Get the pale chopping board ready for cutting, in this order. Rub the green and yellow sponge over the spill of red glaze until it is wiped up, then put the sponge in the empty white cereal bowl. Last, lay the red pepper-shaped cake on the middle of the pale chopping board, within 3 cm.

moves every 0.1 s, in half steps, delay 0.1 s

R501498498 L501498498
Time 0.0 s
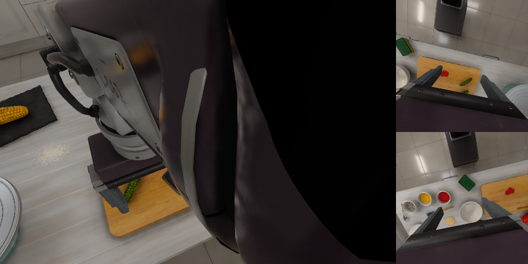C555 R570593342500600500409500459110e604517288 L484596289500600500409500459110e520510240

R501502498 L501502498
R501514498e499516502 L501512498e499516502
R502528497e500530500 L502526497e500530500
R502540497e500542500 L502540497e500542500
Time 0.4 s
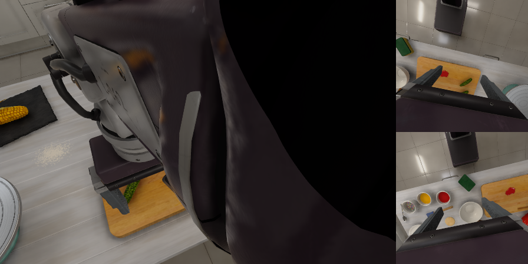C555 R570595342500600500409500459110e603518288 L484598289500600500409500459110e520511240

R503550500e499546502 L503550500e499546502
R503554500e499546502 L503554500e498548503
R501548498e499544502 L501548498e499546502
R501540498e500544500 L501542498e500544500
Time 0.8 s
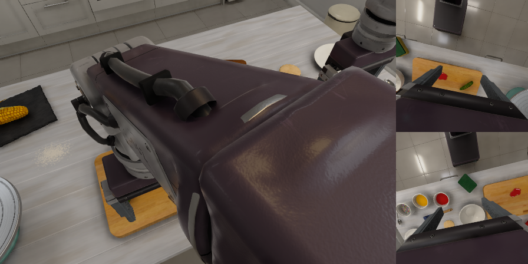C555 R570605342500600500409500459110e603527288 L484609289500600500409500459110e520520240

R502538497e500544500 L502540497e500544500
R502540497e500544500 L502538497e500544500
R501542498e499544502 L501540498e499544502
R501540498e499544502 L501540498e499544502
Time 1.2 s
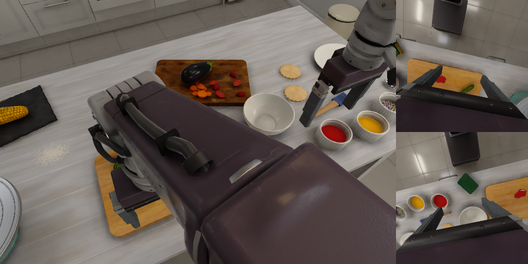C555 R570614341500600500409500459110e603536288 L484618289500600500409500459110e520529240

R501542498e499544502 L501542498e499544502
R501540498e500544500 L501540498e500544500
R501538498e500544500 L501536498e500544500
R503528500e500544500 L503528500e501542498
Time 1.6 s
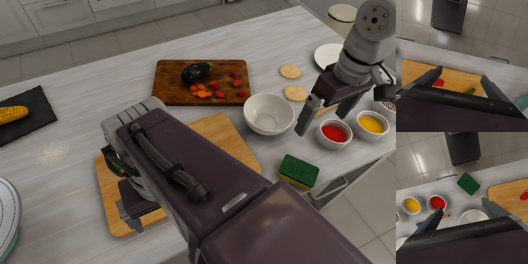C555 R570623342500600500409500459110e603545288 L484627289500600500409500459110e520538240

R503516500e500530500 L503516500e501528498
hold
hold
hold
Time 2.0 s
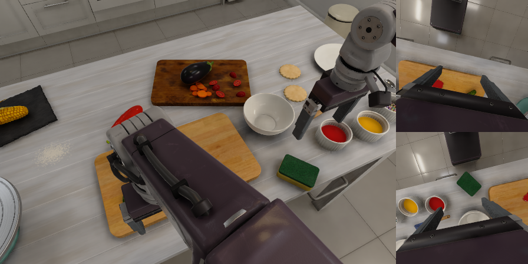C555 R570626342500600500409500459110e604551288 L484630289500600500409500459110e520544240

hold
R519500505 L520502507500496500500
R541500516 L542504517502490501494
R569500528 L570506531502484501500
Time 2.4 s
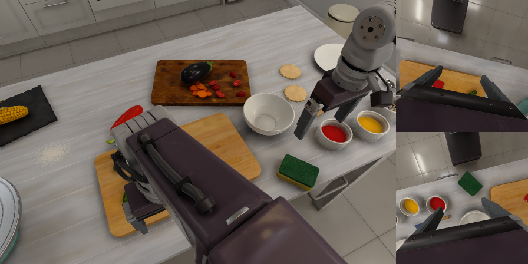C555 R572626342500600500409500459110e604551288 L486630290500600500410500457110e521544240

R591498536 L590508541503478502489
R601498542 L603510546503476502500
R597498541 L605510547502474501496
R579500532 L602510548503474500500
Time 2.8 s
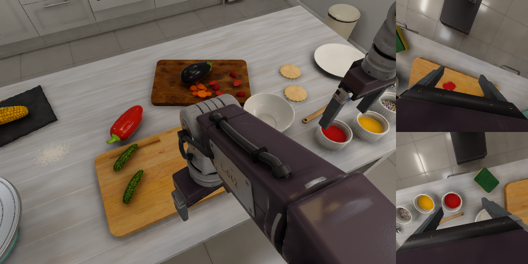C555 R590626350499600500409499459110e612550291 L504632299498600501417499444095e528542242

R554500521 L602512548503474500496
R527498511 L602512548504476501500
L602512548504476501495
L602510548503476500500
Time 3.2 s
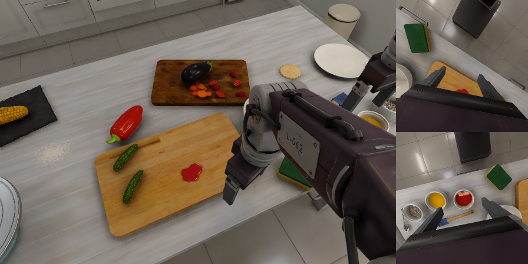C555 R600626355500600500409499459110e617551294 L525635309496600502429498429086e537544248

L603510546503474500496
L602512548504474501500
L600516546504476501500
L599526545503482500500
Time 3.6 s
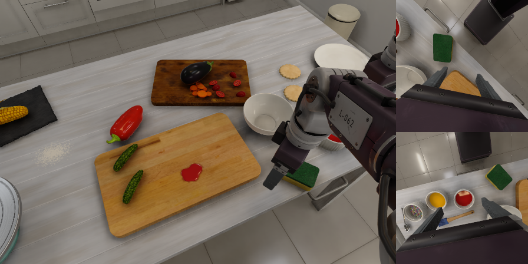C555 R599626355500600500409500459110e617551294 L544637318494600502442498419082e546549255

L590536541504486498500
L567536531
R500498497 L543528520501498498497
L521518509501500498497
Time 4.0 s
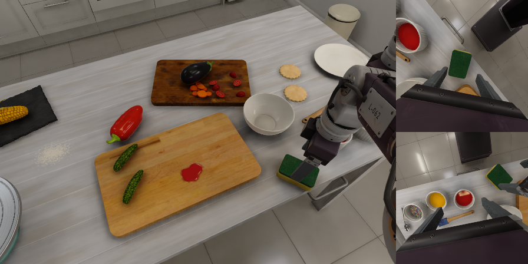C555 R600626355500600500409500459110e616551294 L563644327493600503450499413082e555559263

L509508504
hold
hold
L500500497
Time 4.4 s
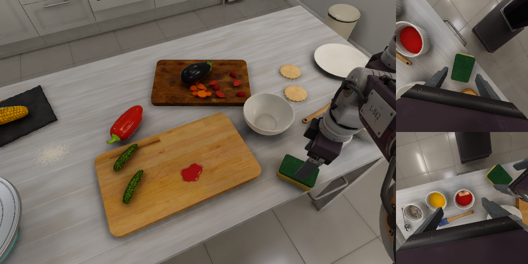C555 R600626355500600500409500459110e617551294 L565646328494600503451500413079e557562265

hold
hold
hold
hold
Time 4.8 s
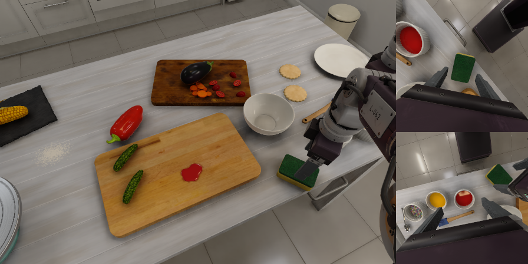C555 R600626355500600500409500459110e617551294 L565646328494600503451500413079e557562265

hold
L498498496
R498498496 L496496495
hold
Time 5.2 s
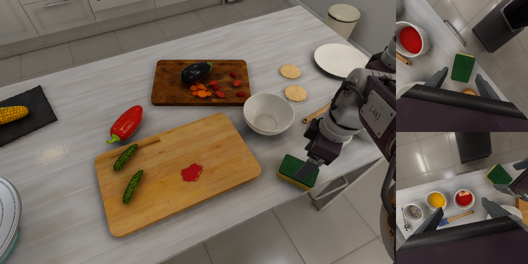C555 R600626355500600500409500459110e617551294 L565646328494600503450500413079e556561265

R498496496
hold
hold
hold
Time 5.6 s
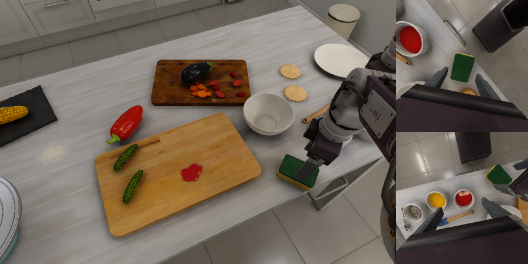C555 R599626355500600500409500459110e616551294 L565646328494600503450500413079e556561265

L500514497
L498532496
L497550498500502500500
L497556498
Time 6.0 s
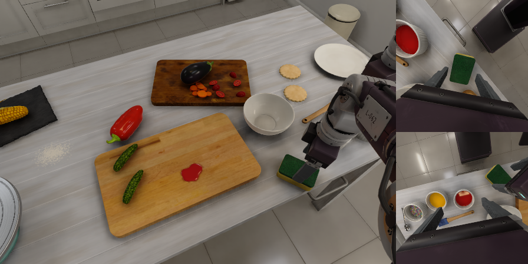C555 R599626355500600500409500459110e616551294 L565650327494600503450500413079e556562265

L500550497
L500538497
L500520497
hold
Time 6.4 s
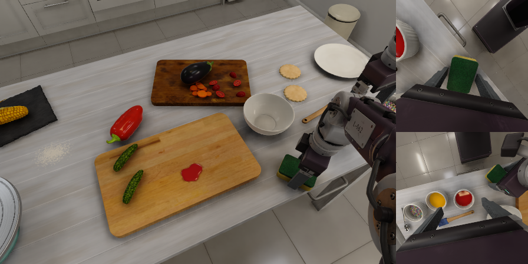C555 R599626355500600500409500459110e616551294 L565660328494600503450500414079e557566268

hold
L500498497500500500469
hold
hold
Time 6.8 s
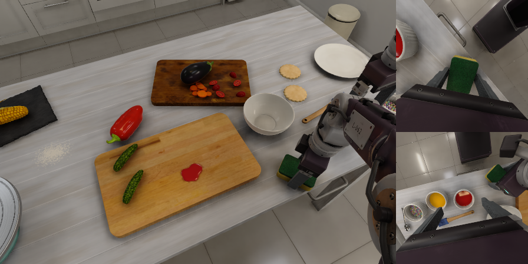C555 R599626355500600500409500459110e616551293 L565660328494600503450500414059e557566268

hold
hold
hold
L498480499
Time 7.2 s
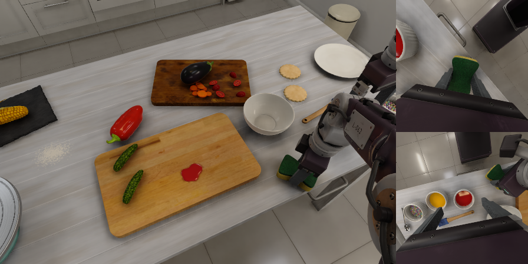C555 R599626355500600500409500459110e616551294 L565660328494600503450500414050e557566268

L497460498
L490438497503502500500
L476430495500506500500
L450444492500510500500
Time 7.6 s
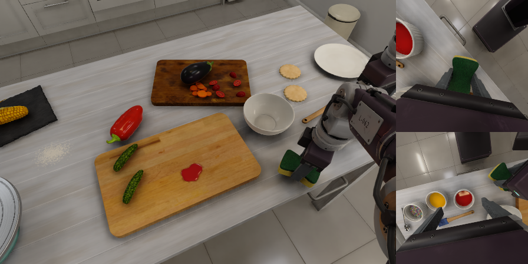C555 R600626355500600500409500459110e616551294 L563651328494600504449501414049e556563266

L422470491500516500500
L403488489500520500500
L396496488499522502500
L394498487499522502500
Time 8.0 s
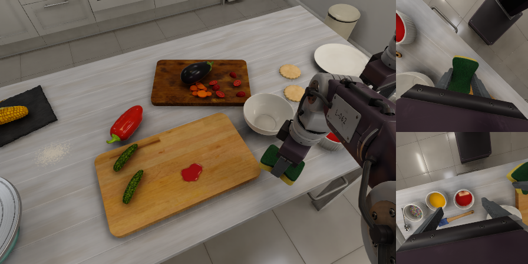C555 R599626355500600500409500459110e616551294 L547646326495600505439501421049e549557263

L394498487500522500500
L394498487500522500500
L396498488500522503500
L396498488500522503500
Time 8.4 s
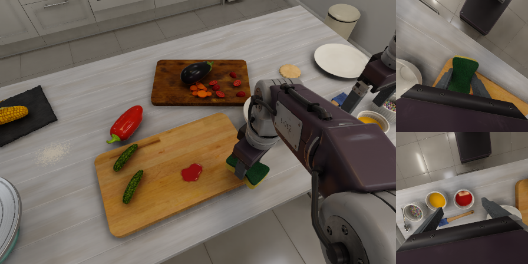C555 R599626355500600500409500459110e617551294 L525646324496600505427501432049e538555261

L396498488500522503500
L394500487499522502500
L394500487500520500500
L396498488502520501500
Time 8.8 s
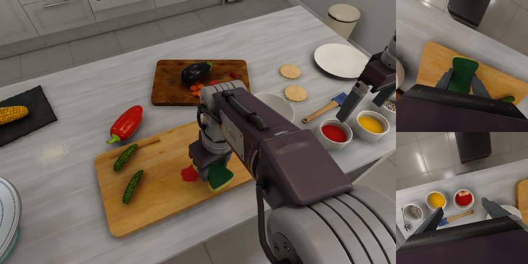C555 R599626355500600500409500459110e617551293 L503646322497600506417500444049e527558261

L398500488500522503500
L410516489500520503500
L424532490500514503500
L449540494500508503500
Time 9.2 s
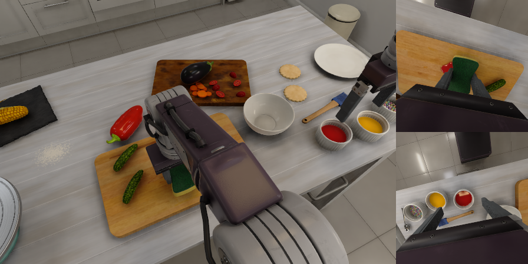C555 R599626354500600500409500459110e617551293 L483648320498600506410501457049e516564261

L472538497
L491524498
hold
hold
